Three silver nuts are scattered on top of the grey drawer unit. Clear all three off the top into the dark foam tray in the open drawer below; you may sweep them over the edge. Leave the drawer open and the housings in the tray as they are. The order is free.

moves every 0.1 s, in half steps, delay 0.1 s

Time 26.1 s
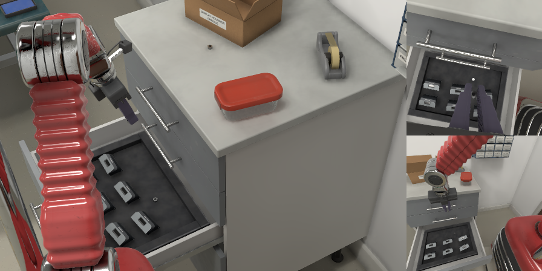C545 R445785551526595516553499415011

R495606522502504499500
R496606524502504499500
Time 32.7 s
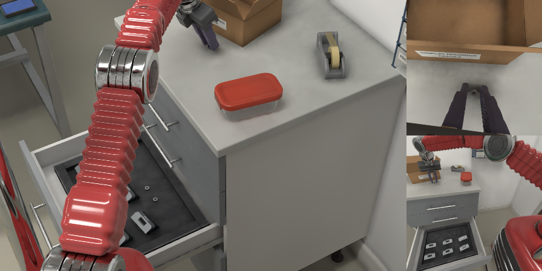C545 R496765605528593525566500425022

R500498500500500500478
hold
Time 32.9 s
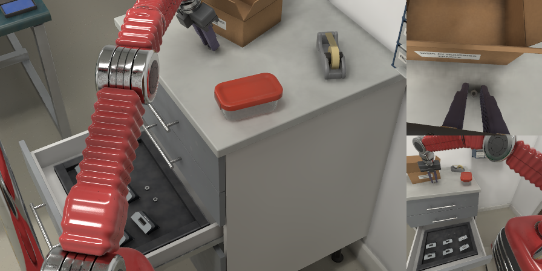C545 R496765605528593525566500425018

hold
hold
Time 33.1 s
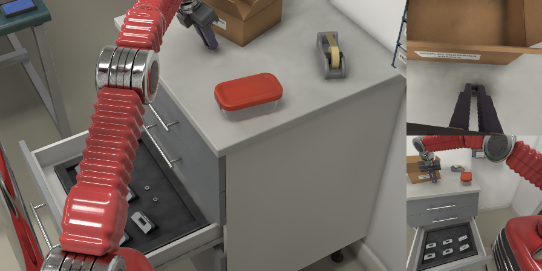C545 R496765605528593525566500425012

R497496499
R496488495
R493476495
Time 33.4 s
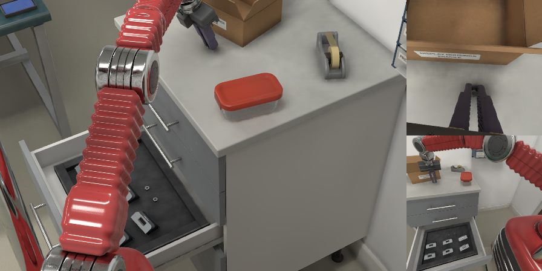C545 R496765605528593525566500425011

R489464492
R489462490
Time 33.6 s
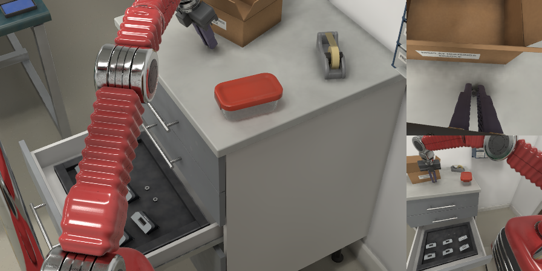C545 R496763604528593525566500425011

R492474493
hold
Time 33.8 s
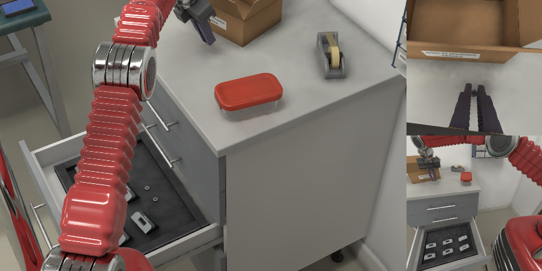C545 R495760603528593525566500425011

hold
hold
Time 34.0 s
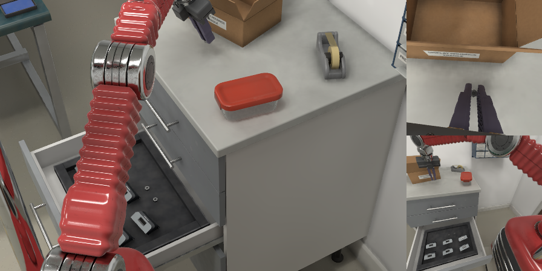C545 R494758603528593525566500425011

R485490492
R465484483
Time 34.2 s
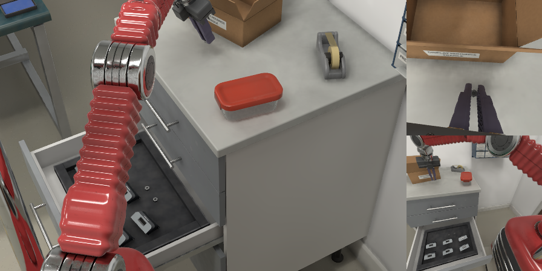C545 R494759603528593525566500425011

R437482470
R416488459
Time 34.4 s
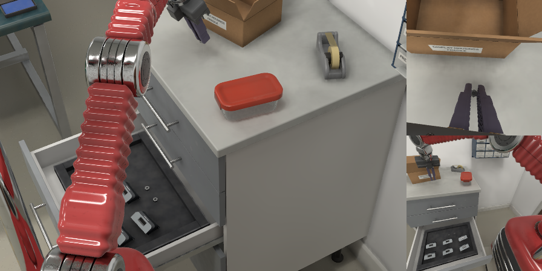C545 R490757601528593525566500425011

R399490451
R395494448498502501500
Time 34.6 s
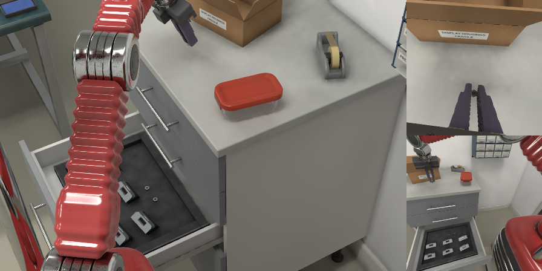C545 R480756596528593525566500425011

R393496449498504501500
R392500450498506501500
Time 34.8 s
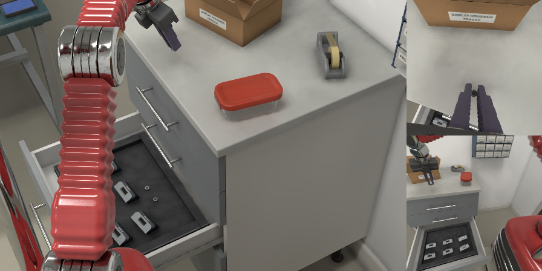C545 R470756590529593525566500425011

R394508451498506501500
R397520452498508501500
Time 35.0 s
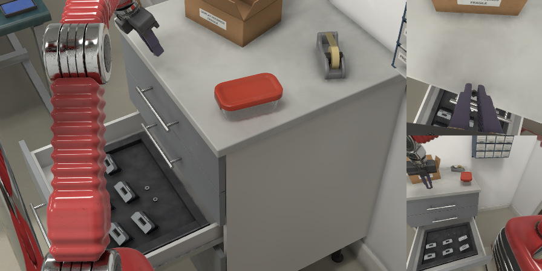C545 R458756585529593524564500423011

R403538456500508500500
R411556458501508502500
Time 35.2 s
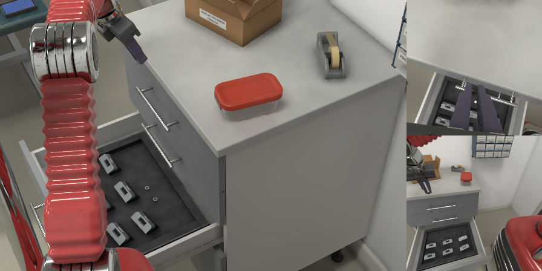C545 R448758580530593523562500421011

R428578466499508503500
R446594475499508503500
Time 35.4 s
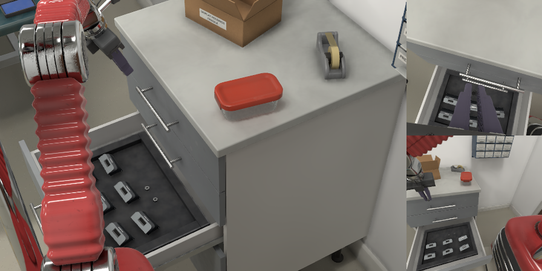C545 R439765576531592523559500420011

R465608483498508501500
R479610493500508500500
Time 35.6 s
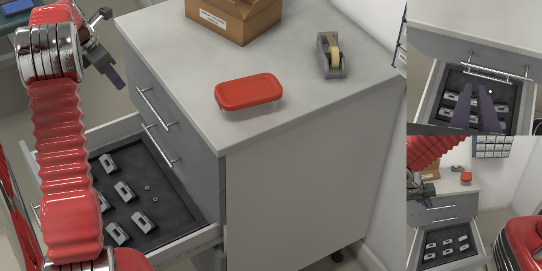C545 R435776573531593521557500418011

R495614498500508500500
R501614502501508502500
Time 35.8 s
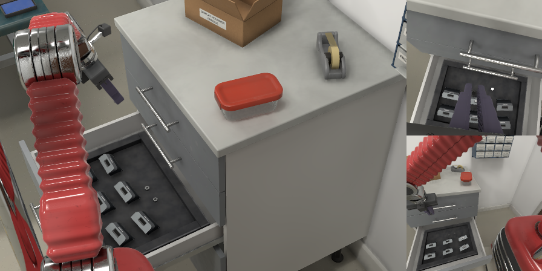C545 R433788573532593520554499416011

R506614504501506502500
R509614505500506500500
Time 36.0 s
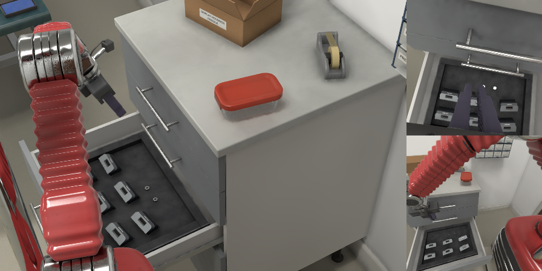C545 R433800573532593519552500415011

R511614504500504500500
R512614506502504499500
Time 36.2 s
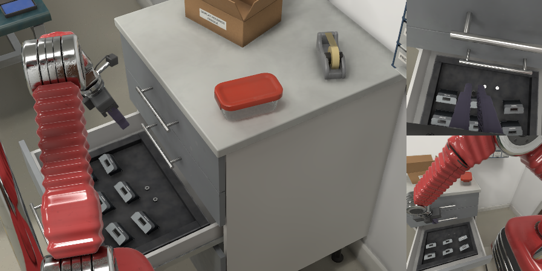C545 R434812574533593518550499413011

R512612507
R514614506
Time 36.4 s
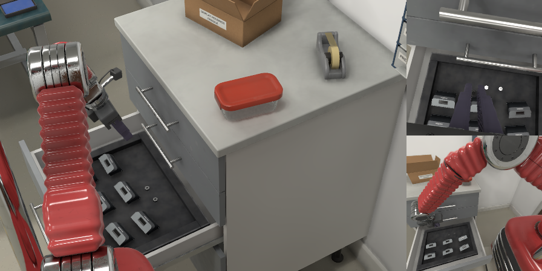C545 R436824574533593518549499413011

R516612510
R519612511
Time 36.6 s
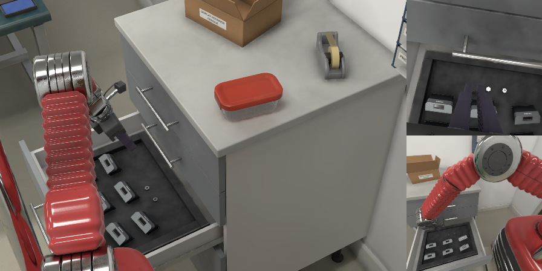C545 R437836575533593518549499413011

R521610512
R521608512
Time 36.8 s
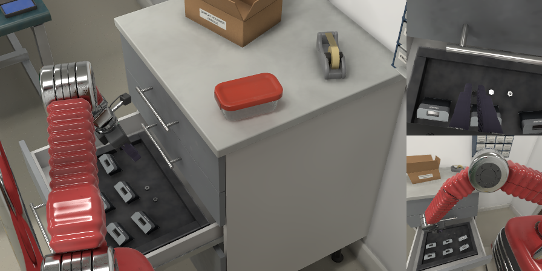C545 R439848576533593518549499413011

R521594512
R518574509
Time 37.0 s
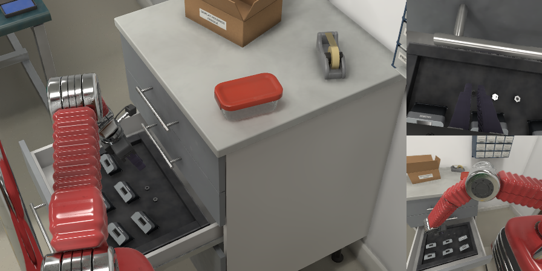C545 R441859577533593518549499413011

R512546507
R506524504501500502525
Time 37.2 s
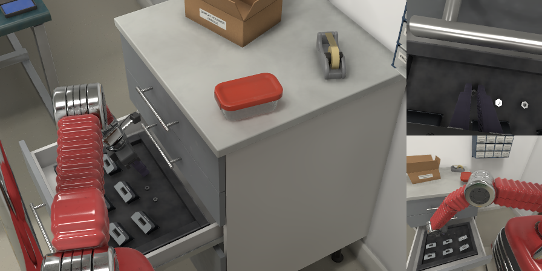C545 R443867578533593518549499413011

R504508503
hold
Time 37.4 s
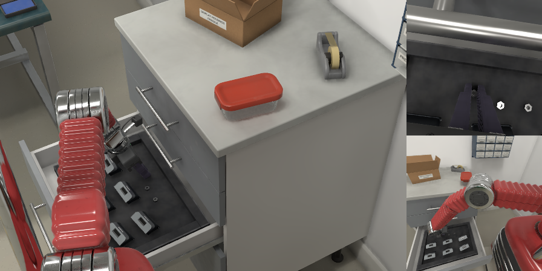C545 R444868579533593518549500413011

R500500500
hold
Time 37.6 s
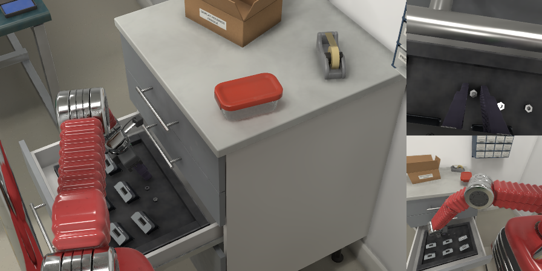C545 R444869579532593518549500413027

hold
hold
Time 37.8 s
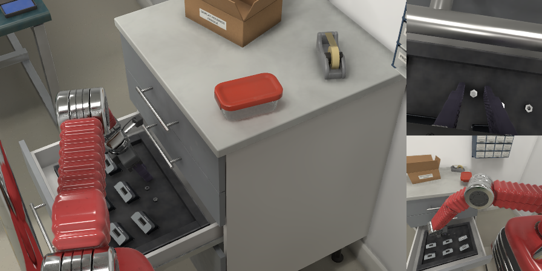C545 R444869579532593518549500413036

hold
R495484498
R488468494
R480444490
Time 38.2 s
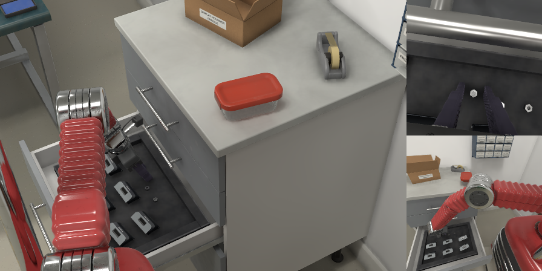C545 R444868579532593518549500413036

R475430485
R470414483
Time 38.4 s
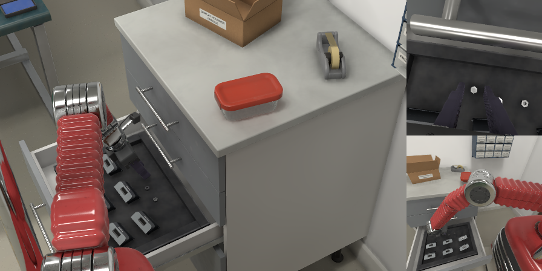C545 R442863578532593519549500413036

R469408482
R466404481
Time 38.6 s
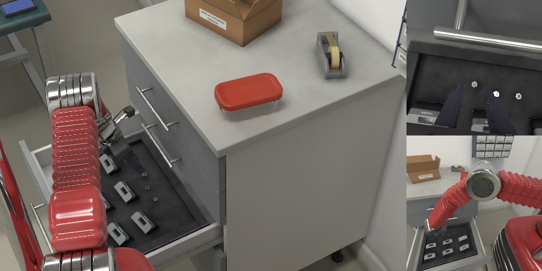C545 R439855576532593519549501413036

R466406481
R467410483
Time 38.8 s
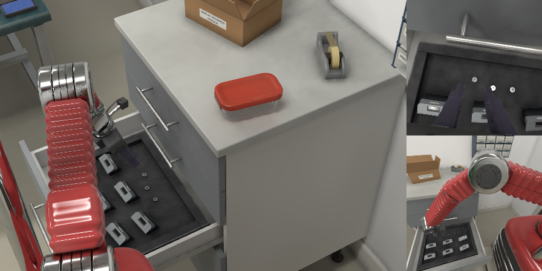C545 R435845574532593519549501413036

R471420485
R479438488
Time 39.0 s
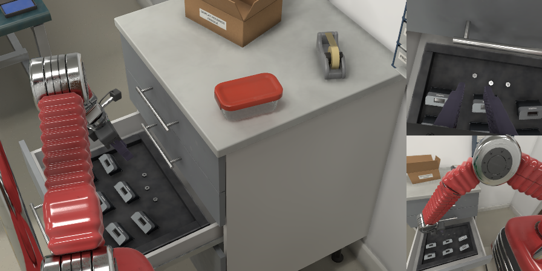C545 R432835572532593519549501413036

R487458491
R493478495
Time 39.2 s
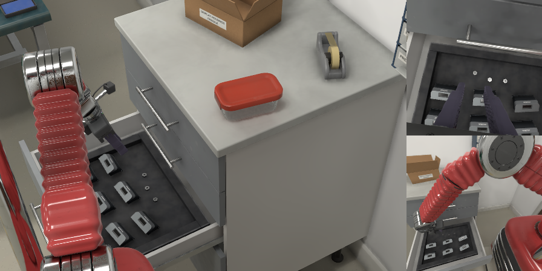C545 R429829571532593519549501413036

hold
hold
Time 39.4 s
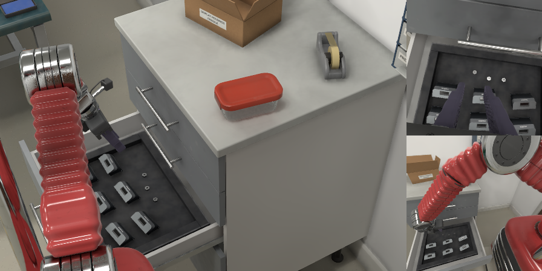C545 R429826570532593519549500413036

hold
hold
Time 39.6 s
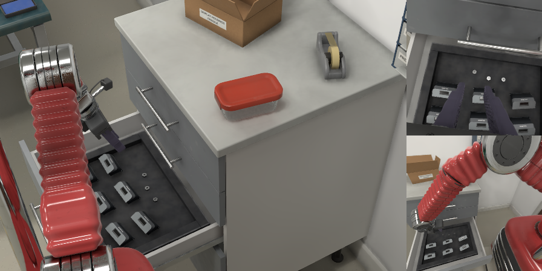C545 R429826570532593518549500413036

hold
hold
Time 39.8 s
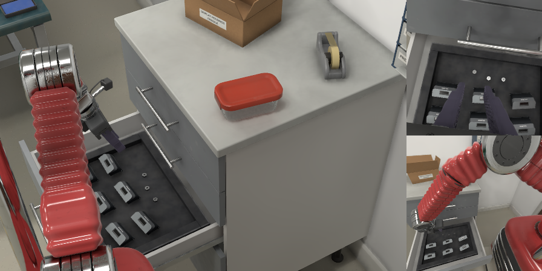C545 R429826570532593518549500413036

hold
hold
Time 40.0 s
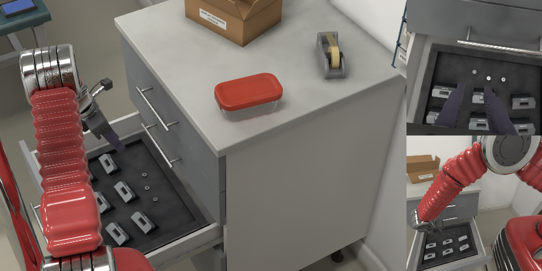C545 R429826570532593518549500413036

hold
hold
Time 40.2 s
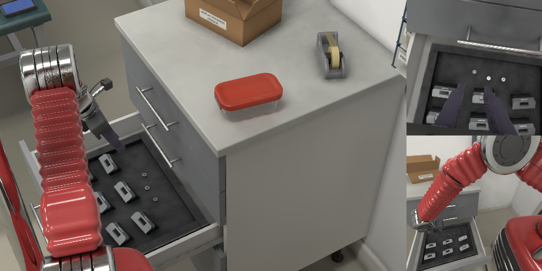C545 R429826570532593518549500413036

done
